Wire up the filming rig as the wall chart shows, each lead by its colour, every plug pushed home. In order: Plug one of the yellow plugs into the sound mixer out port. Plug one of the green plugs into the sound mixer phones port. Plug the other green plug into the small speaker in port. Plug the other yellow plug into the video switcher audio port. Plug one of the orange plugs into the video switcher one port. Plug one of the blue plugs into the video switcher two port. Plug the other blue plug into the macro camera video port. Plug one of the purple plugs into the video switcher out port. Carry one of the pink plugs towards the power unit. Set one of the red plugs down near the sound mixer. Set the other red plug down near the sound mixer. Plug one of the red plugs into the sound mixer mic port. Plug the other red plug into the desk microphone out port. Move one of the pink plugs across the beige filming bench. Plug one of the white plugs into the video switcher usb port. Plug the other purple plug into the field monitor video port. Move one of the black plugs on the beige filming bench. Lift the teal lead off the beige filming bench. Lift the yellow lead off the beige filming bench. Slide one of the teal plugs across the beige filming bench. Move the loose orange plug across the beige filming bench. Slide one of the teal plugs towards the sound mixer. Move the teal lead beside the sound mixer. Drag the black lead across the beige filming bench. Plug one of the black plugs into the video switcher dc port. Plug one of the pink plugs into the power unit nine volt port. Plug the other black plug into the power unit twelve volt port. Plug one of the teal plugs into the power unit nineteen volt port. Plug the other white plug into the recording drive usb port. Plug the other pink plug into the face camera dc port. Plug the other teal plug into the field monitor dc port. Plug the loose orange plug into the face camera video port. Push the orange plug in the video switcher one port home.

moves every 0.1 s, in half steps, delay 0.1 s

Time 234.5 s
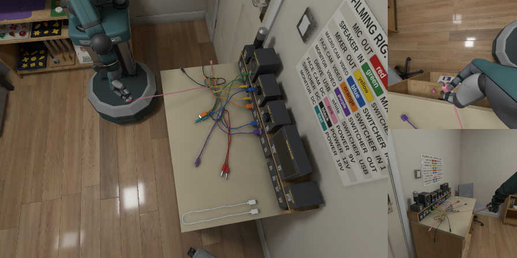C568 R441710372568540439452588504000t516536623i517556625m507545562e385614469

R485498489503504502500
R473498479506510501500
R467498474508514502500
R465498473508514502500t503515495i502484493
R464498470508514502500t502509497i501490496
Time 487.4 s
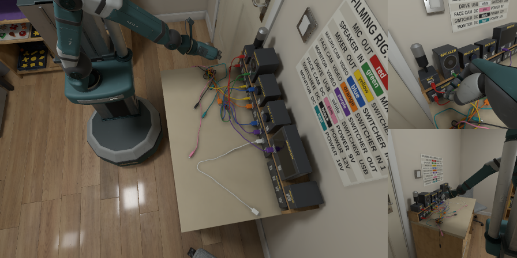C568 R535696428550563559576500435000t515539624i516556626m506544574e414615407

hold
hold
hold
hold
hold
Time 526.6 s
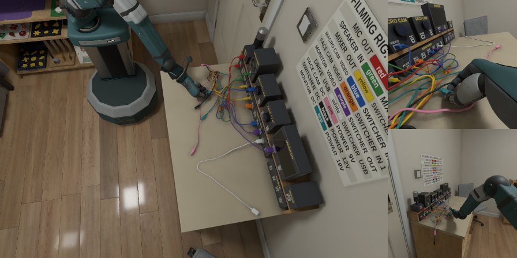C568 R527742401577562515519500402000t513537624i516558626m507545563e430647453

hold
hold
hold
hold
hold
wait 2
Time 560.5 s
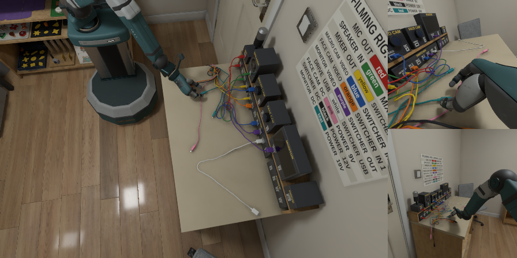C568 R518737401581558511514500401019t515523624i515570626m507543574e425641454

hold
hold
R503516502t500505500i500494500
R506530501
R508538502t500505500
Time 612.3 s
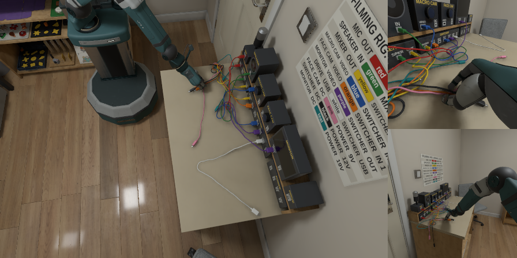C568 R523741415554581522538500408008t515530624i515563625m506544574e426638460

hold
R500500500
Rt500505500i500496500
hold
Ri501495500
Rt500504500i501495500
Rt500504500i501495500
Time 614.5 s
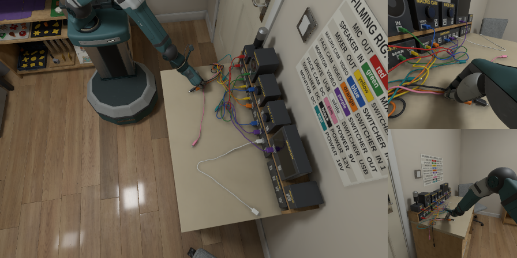C568 R523742415554581522538500408000t515541625i517551625m506544569e427639460

R503486502497496505500m500500497
R508474502495492509500m500500497
R508466502494488510500m500500497
R510466503493488512500m500501498
R509466505495488513500m500501498
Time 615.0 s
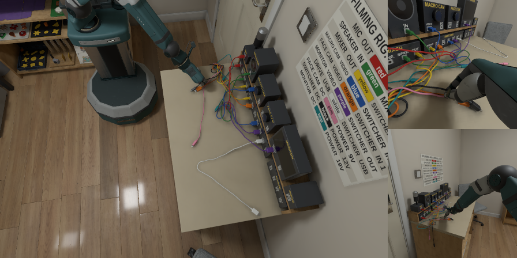C568 R524737416548585523544499410000t515541625i517551625m506544564e425637461

R509466505495488513500
R510466503493488512500
R508472502494488510500
R505482503
hold
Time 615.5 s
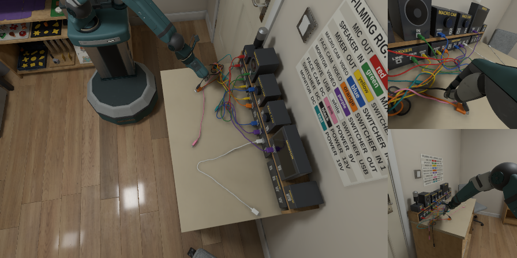C568 R526729416536591522553500415000t515541625i517551625m506545562e424635463

hold
hold
hold
hold
hold
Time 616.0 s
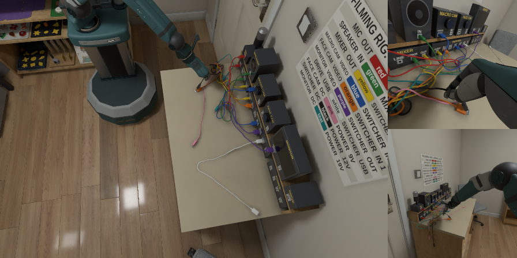C568 R526729417536591522553500415000t515541625i517551625m506545562e424635463

hold
hold
hold
hold
hold
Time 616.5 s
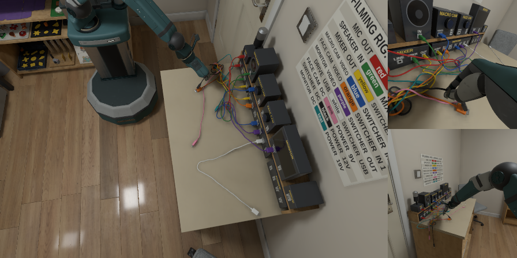C568 R526729417536591522553500415000t515541625i517551625m506545562e424635463

hold
R501484498496492507500
R504470498491486511500
R504462498490482513500
R503464499490482513500
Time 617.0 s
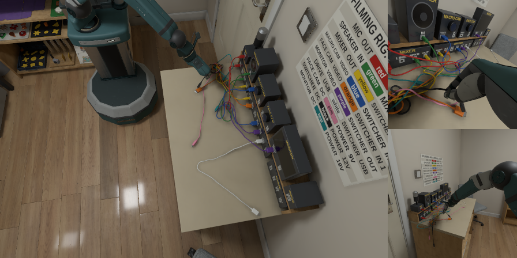C568 R526725416530593521559499419000t515541625i517551625m506545562e423634463

R504464498490482513500
R502464497490482513500
R500464493488482512500
R498466487489484510500
R496470484489486510500
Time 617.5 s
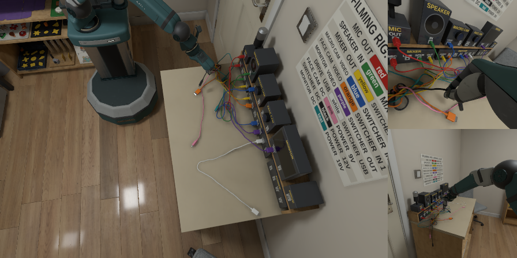C568 R526716415516597515571499430000t515541625i517551625m506545562e422633464

R495474481492486509500
R494476478490488508500
R492478474491490507500
R490478473491490507500
R490478473491490507500
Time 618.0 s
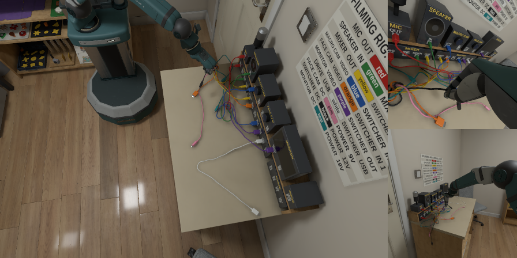C568 R525710409508599508578499438000t515541625i517551625m506545562e422633462

R492478474491490507500
R492480474491490507500
R491478476491490507500
R492480479493490505500
R495488485495494504500
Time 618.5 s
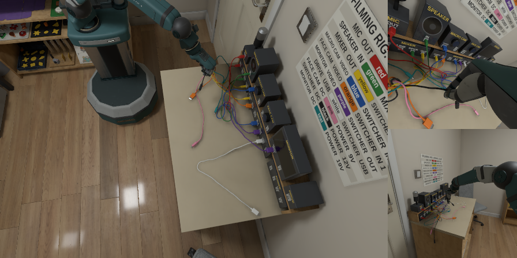C568 R522704402501600501584500446000t515541625i517551625m506545562e422634460

hold
hold
hold
hold
R500498500
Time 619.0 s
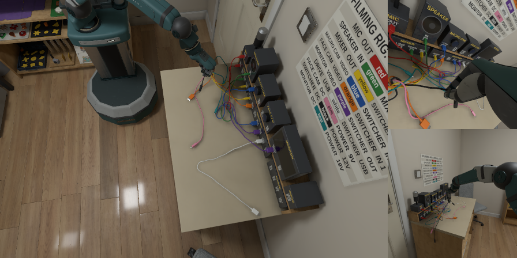C568 R522703401500600500585500447000t515541625i517551625m506545562e422635459

hold
hold
hold
hold
hold
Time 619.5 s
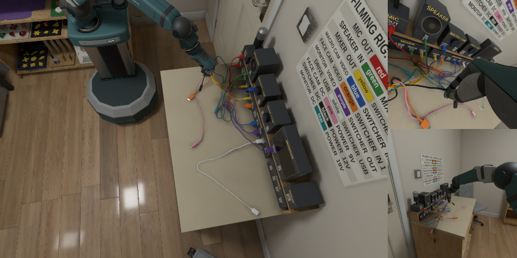C568 R522703401500600500585500447000t515542625i517551625m506545562e422635459

hold
hold
hold
hold
hold
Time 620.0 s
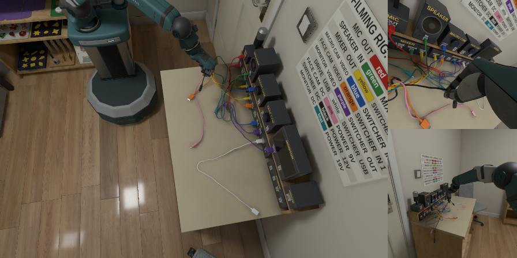C568 R522703401500600500585500447000t515542625i517551625m506545562e422635459

hold
hold
hold
hold
hold
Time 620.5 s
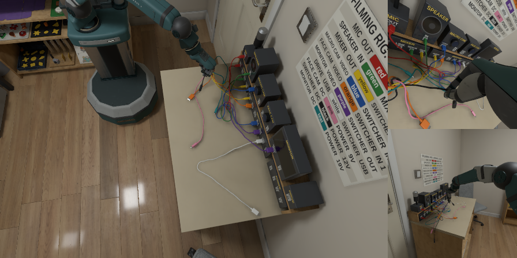C568 R522703401500600500585500447000t515542625i517551625m506545562e422635459

hold
hold
hold
hold
hold
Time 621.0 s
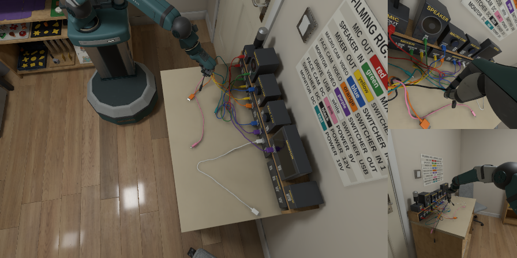C568 R522703401500600500585500447000t515542625i517551625m506545562e422635459

hold
hold
hold
hold
R508498498494488503500
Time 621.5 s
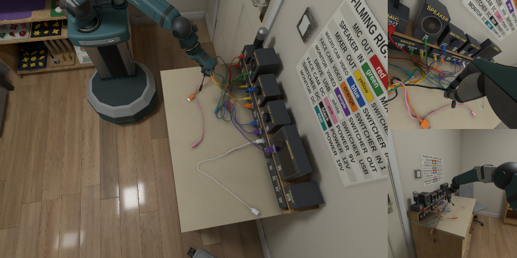C568 R522703401500600500585500447000t515542625i517551625m506545562e422635459

R515498495484476507500
R517498494483472509500
R516496496484476507500
R511496497491486504500
hold
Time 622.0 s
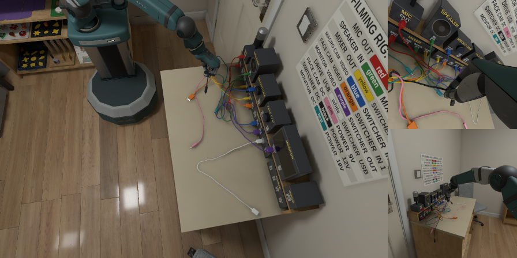C568 R525703400495599487593500464000t515541625i517551625m506545562e424637459

hold
R498500499500500500500
hold
hold
B506500500
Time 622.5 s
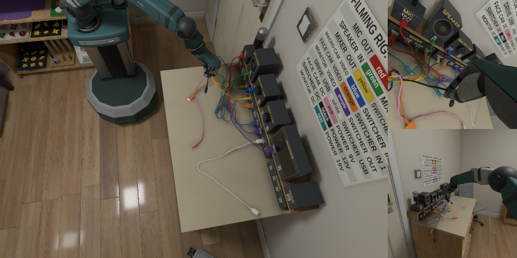C568 R526703399495599487593500464000t515541625i517551625m506545562e425638458

B519500500
B535500500
B548500500
B556500499
B560500499
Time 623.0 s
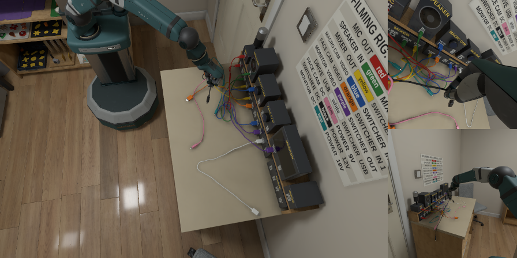C568 R528703384495599487593500464000t515541625i517551625m506545562e427638446

B559500500
B553500500
B542500500
B528500500
B513500500
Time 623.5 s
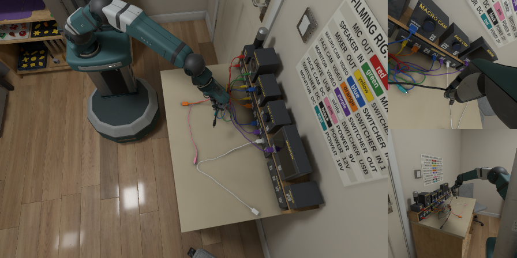C568 R532703357495599487593500464000t515541625i517551625m506545562e431638418

hold
hold
hold
hold
hold
